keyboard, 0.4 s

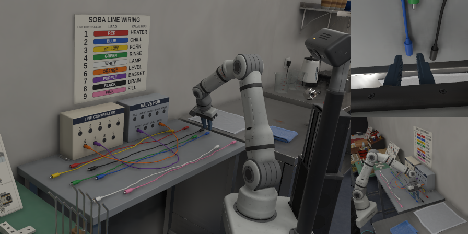R 219 638 1803, 25 91 32, -78 -1 63, 23. Base. Camera 681, 3 32 95, 100 -9 0

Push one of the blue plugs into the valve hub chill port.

> f7
